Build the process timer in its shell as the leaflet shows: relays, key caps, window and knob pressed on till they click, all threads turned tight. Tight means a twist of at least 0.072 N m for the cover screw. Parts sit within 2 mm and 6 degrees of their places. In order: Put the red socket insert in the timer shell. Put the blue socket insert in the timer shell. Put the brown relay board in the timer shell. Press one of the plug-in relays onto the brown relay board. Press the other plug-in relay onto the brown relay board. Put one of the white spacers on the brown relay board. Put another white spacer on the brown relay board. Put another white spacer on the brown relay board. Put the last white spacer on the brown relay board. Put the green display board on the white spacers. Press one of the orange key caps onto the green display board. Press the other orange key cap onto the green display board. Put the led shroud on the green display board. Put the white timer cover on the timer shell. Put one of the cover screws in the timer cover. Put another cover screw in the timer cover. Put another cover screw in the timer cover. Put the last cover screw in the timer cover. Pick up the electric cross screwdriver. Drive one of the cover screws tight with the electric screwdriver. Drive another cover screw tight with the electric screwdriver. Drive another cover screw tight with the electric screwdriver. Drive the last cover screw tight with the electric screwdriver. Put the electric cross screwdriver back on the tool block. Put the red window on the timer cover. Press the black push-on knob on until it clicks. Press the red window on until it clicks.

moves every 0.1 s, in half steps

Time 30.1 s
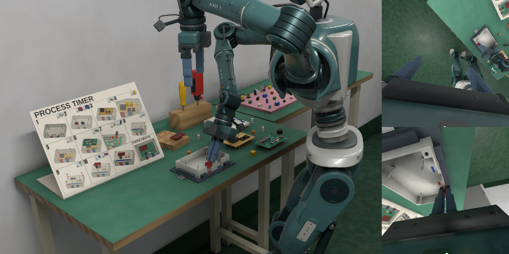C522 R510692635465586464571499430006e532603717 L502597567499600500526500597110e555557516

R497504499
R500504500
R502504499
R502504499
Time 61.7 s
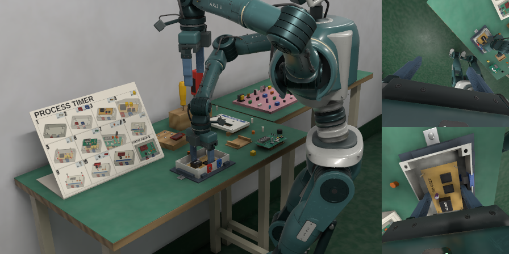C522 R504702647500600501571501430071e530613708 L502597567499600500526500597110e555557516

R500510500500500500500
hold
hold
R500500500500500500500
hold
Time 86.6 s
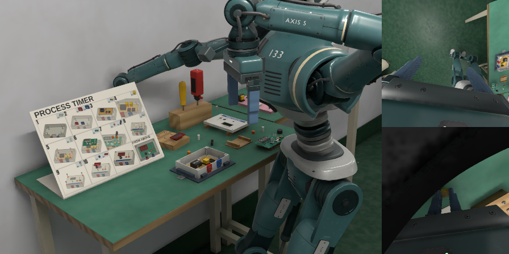C522 R430697719500600500592500538018e499615708 L528597501499600500474500597110e600557483

R562454552498466501500
R564436548497464499500
R546408530499472498500
R526390508502482499500
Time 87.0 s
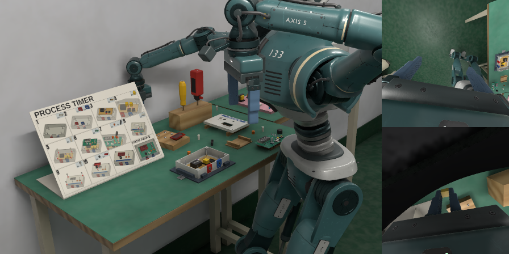C522 R443683728499600500581501559018e514606722 L528597501499600500474500597110e600557483

R510384494502490499500
R501382490499492498500
R499380487499494498500
R500382484500494500500e500474500 Le500500500
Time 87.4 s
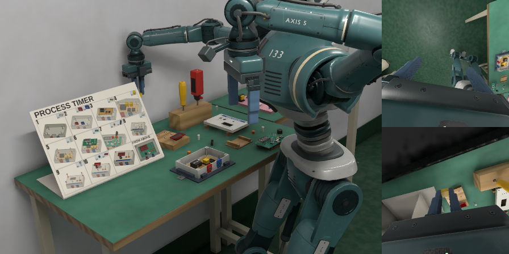C522 R444657726499600500577501564018e519600725 L528597501499600500474500597110e600557483

R500382481500494500500
R505388466501492497500
R512402443501490497500
R520424420500486500500
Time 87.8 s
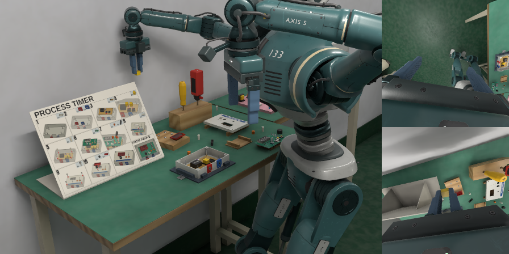C522 R445633718500600500573500569018e518596725 L528597501499600500474500597110e600557483

R525448403500484500500
R531472393499480498500
R535492388499476498500
R538512388499468498500e495496496
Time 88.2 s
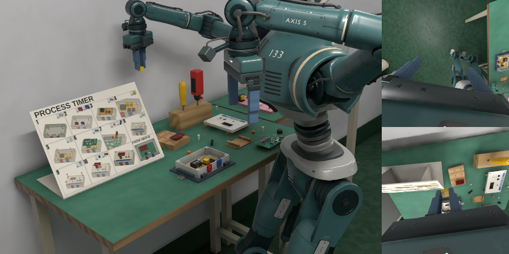C522 R452626696499600501561500579018e517595724 L528597501499600500474500597110e600557483

R539528390499458498500
R541540393499450498500
R543550397499446498500
R544552399497446499500
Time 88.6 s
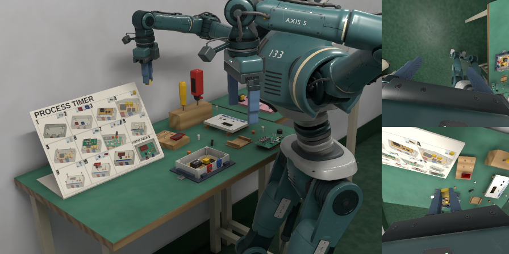C522 R460633673499600501530499595018e514595722 L528597501499600500474500597110e600557483

R543552397497446499500
R542552400499446498500
R542552400499446498500e453506461
R543554401497448499500e451504455
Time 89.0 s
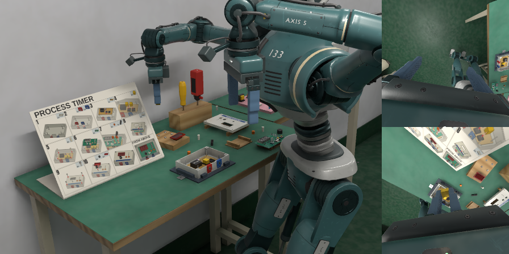C522 R469645651500600501490499599018e505597716 L528597501499600500474500597110e600557483

R547554404497448499500
R549556407500444500500
R550556409500436500500
R554558411499432498500
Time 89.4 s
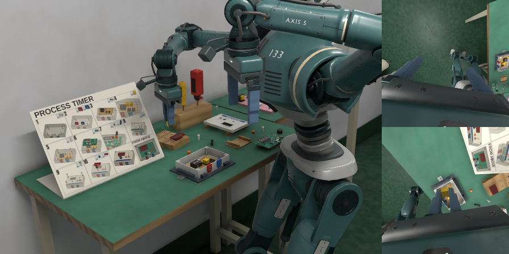C522 R480657630499600501449499586018e494601703 L528597501499600500474500597110e600557483

R557560416499432498500e455528426
R557562416498430501500e458528420
R557562416498430501500e462528411
R556558422500436500500
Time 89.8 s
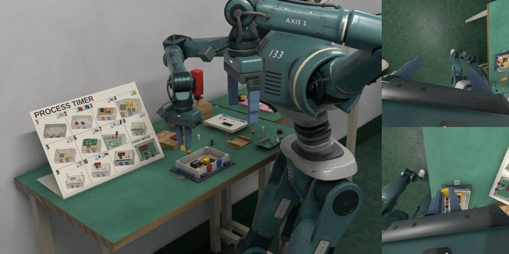C522 R492670612499600501412499548018e484607685 L528597501499600500474500597110e600557483

R549550430499442498500
R538540447497454499500
R523526465498470501500
R512514481500484500500
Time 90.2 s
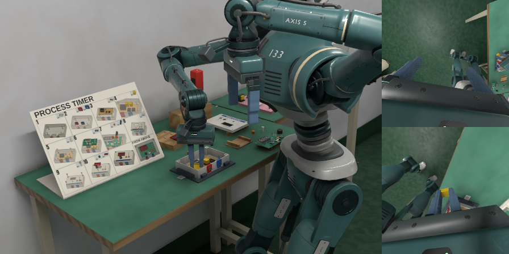C522 R500679600499600500401499515018e481612671 L528597501499600500474500597110e600557483

hold
hold
hold
B500500497
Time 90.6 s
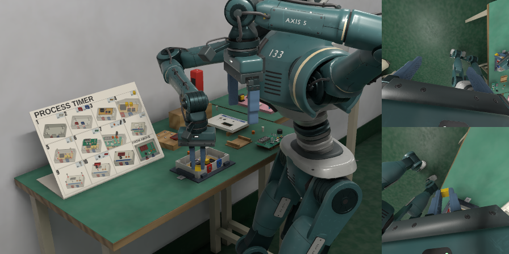C522 R501680599500600500401500513018e481613670 L528597501499600500474500597110e600557483

B500500488
R500500500 B501500476
B501499463
B501499452
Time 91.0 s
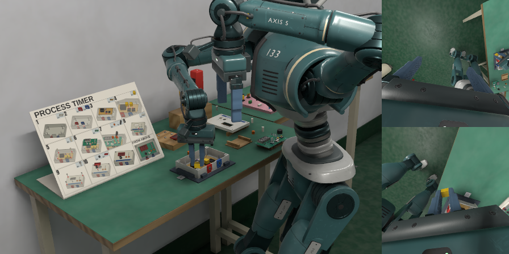C522 R500680606500600500402500521018e485613676 L519597506499600500483500598110e591557482

B501499443
B502499435
B502499429
B502499425
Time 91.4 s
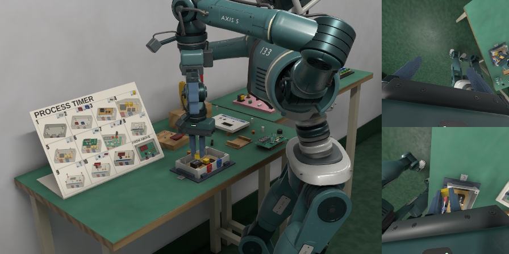C522 R501680623500600500409500540018e500613694 L499597522499600500503500600110e567557483

B501498424
B501498425
B502498428
B502499434
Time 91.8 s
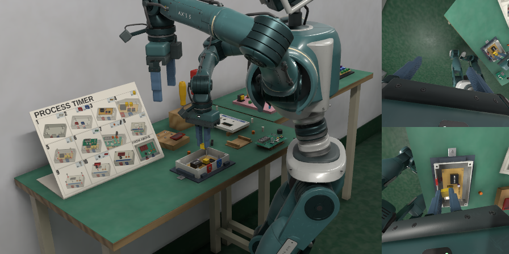C522 R506680642500600500420500560018e521613711 L482597543499600500525500597110e539557491

B501499441
B501499450
B501499461
B501500473
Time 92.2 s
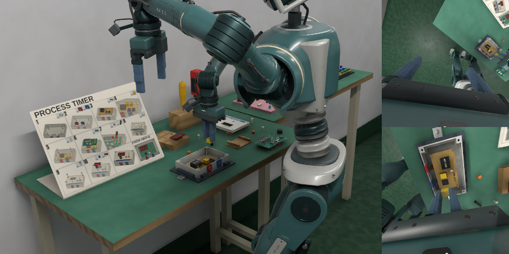C522 R512680652500600500429500570018e538613720 L474597558499600500538500592110e521557499

B500500486
hold
hold
hold
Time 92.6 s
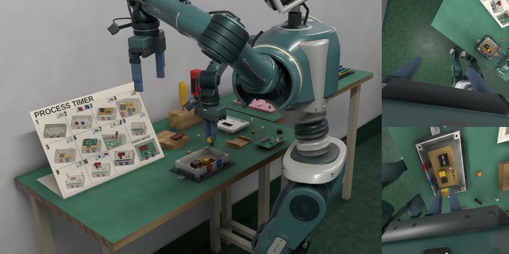C522 R512680653500600500430500571018e541613721 L473597560499600500540500592110e518557501

hold
R500494500
R500488500
R500486500
R499492498
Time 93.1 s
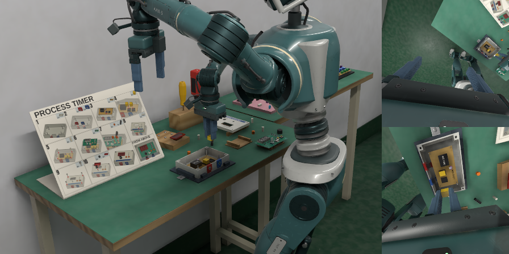C522 R512678653500600500430500571018e541612721 L473597560499600500540500592110e518557501

R498526497500498500500
R497562495
R499574494
R500566496
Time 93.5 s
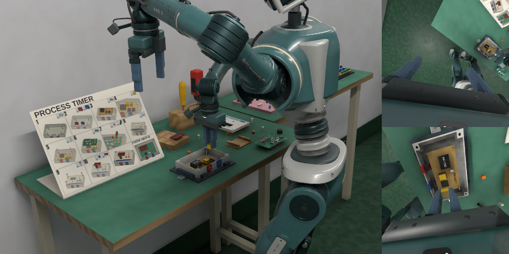C522 R512688652500600500429500571018e540618719 L473597560499600500540500592110e518557501

R499546498
R500528500500498500500
R500512500
hold
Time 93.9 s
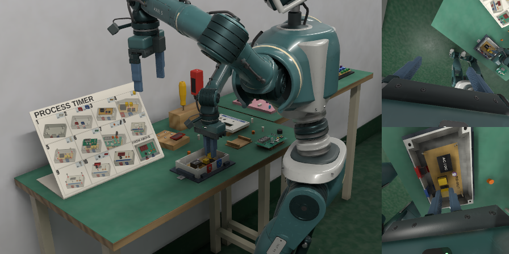C522 R512695652500600500429500570018e541622718 L473597560499600500540500592110e518557501

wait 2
R500502500
R502506499498500501500
R502510499
R501512502
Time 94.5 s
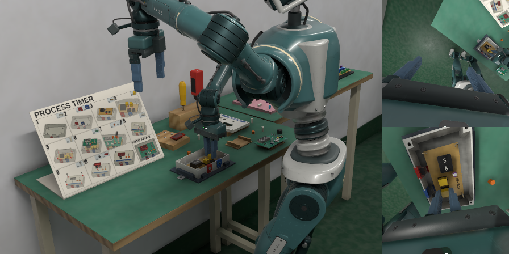C522 R512697652500600500429500570018e541622718 L473597560499600500540500592110e518557501

R500510500
R502506499
R502504499
hold
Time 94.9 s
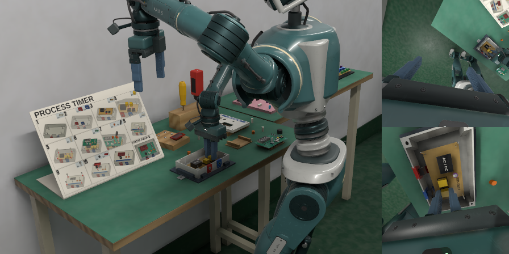C522 R512698652499600500429500570018e541623718 L473597560499600500540500592110e518557501

R500504500
R498504501
hold
hold
R499504498
R501504497
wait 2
R500502500
R501504502
hold
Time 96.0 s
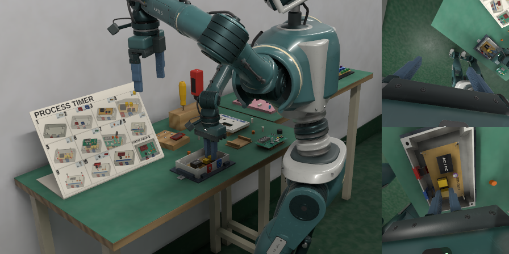C522 R512698652499600499429500570018e541623718 L473597559499600500540500592110e518557501

hold
hold
R500504500
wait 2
R500506500
R500512500
R500518500
R500522500
R500526500
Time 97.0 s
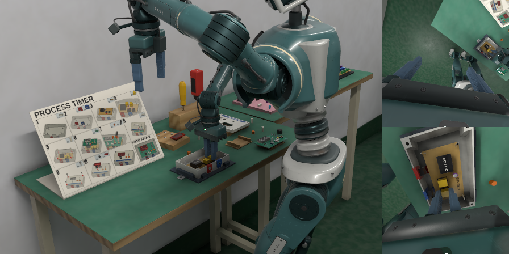C522 R512698652499600500429500570018e541623718 L474597560499600500540500592110e518557501

hold
R499526498
hold
hold
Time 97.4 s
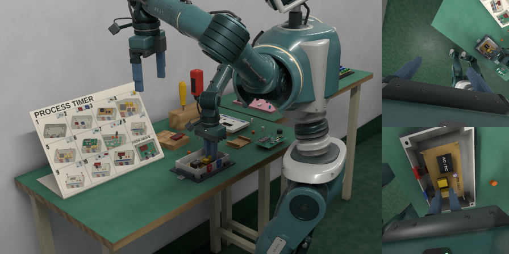C522 R512698652499600500429500570018e541623718 L474597560499600500540500592110e518557501

hold
R499520498
R500514500
R503510501
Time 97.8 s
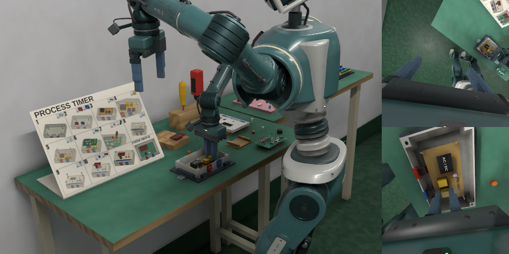C522 R512698652499600500429500570018e541623718 L474597559499600500540500592110e518557501

R504508502
R504506502
R503506501502502499500
R501506502
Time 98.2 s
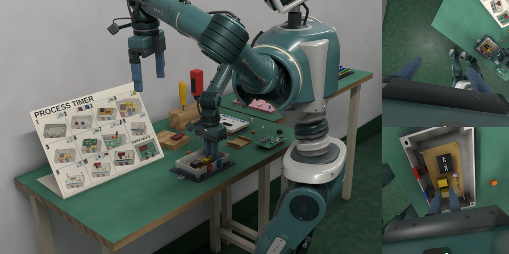C522 R512698652499600500429499571018e542623718 L473597560499600500540500592110e518557501

hold
R502506503
R504506502
R502506499
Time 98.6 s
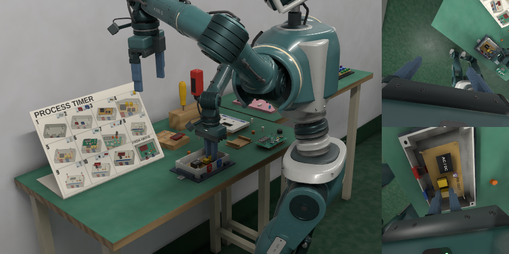C522 R512698652499600500429499571018e542623718 L473597560499600500540500592110e518557501

R500506500
R501508502
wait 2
R501506502
hold
R501508502
R501510502
hold
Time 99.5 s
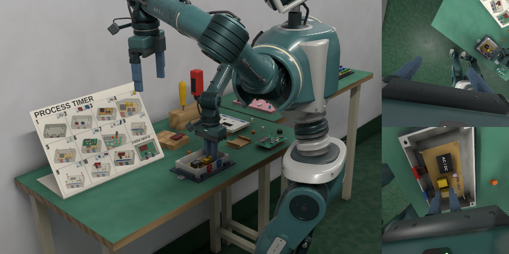C522 R512698652499600500429499571018e542624718 L474597559499600500540500592110e518557501

R500512500497502499500
R500514500
R500516500
R501518502500500500500
hold
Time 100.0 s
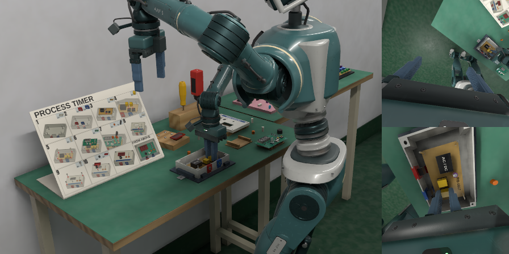C522 R512699652499600499429500571018e542624718 L474597559499600500540500592110e518557501

R501520502
R502522503501500497500
R502524503
R504526502
R504528502
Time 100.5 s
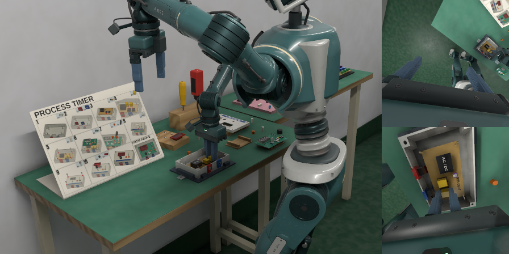C522 R512699652500600500429500571018e542624718 L474597559499600500540500592110e518557501

hold
R505530504501500497500
hold
R505522504
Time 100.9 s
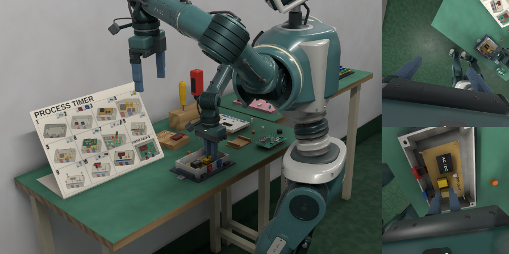C522 R512699652500600500429500571018e542624718 L474597559499600500540500592110e518557501

R505514504501502497500
R505510504
R505508504
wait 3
R504508502
R503508501
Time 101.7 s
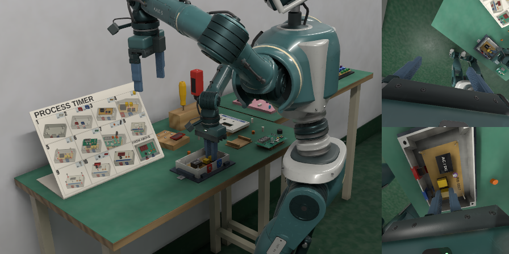C522 R512698652500600500430500571018e542624718 L473597559499600500540500592110e518557501

R501508497
R499508498
R497508499
hold
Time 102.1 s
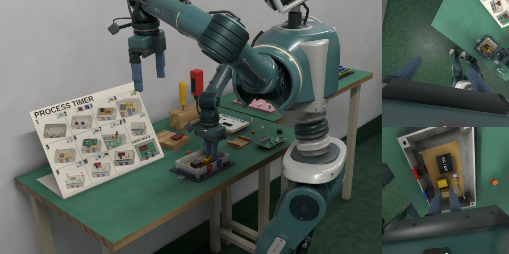C522 R512698652501600501430500571018e541624717 L474597560499600500540500592110e518557501

R496506500
R497506502
R498506504
hold
